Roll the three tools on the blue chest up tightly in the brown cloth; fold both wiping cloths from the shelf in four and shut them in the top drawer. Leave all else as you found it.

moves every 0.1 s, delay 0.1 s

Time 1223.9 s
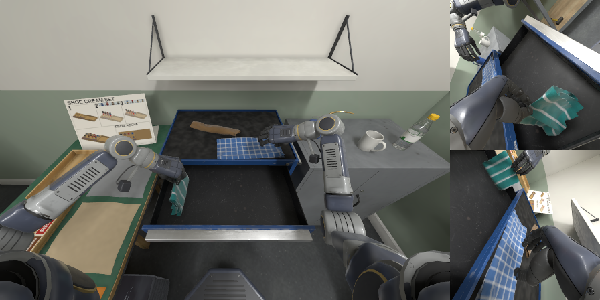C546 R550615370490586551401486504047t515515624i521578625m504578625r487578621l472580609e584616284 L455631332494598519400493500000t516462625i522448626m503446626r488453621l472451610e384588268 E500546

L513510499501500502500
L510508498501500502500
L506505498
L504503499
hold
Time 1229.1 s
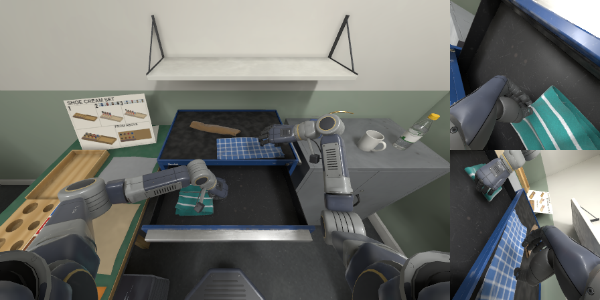C546 R550615370490586551401486504047t515515624i521578625m504578625r487578621l472580609e584616283 L489661332467591524406466500000t516462625i522448626m503446626r488453621l472451610e410596296 E500546

hold
hold
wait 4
L500499500
hold
hold
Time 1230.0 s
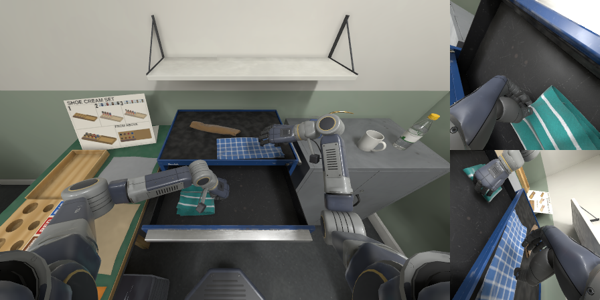C546 R550615370490586551401486504047t515515624i521578625m504578625r487578621l472580609e584616283 L490661332467591524406466500000t516462625i522448626m503446626r488453621l472451610e411596296 E500546

L499500499
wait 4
L500499499m501509496
L501498499t501482493i498508497m501504497r499495501l499496500
L502498499t500498497i499495499m501495498r499486501l499490500
L502498499t499509499i499490499m500488499r500484500l500484500
L502498499t499512499i499486499m500488499
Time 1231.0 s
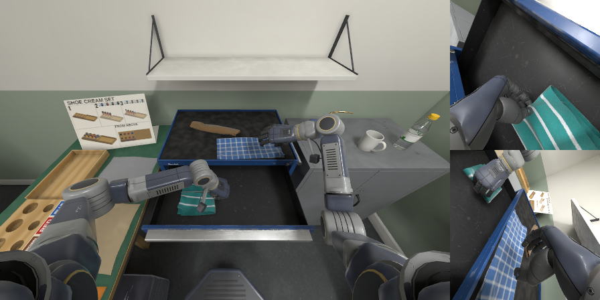C546 R550615370490586551401486504047t515515624i521578625m504578625r487578621l472580609e584616284 L490661332467591524406466500005t516463624i521444625m504441625r487441622l471441610e411596296 E500546

L503497499t499512500i499488499m500491500r501492499
L503496499t500505500i500494500m500497500l501495499
L504496499r500497500
L503495499i500501501m500501501
L502493499m500501500l500499500
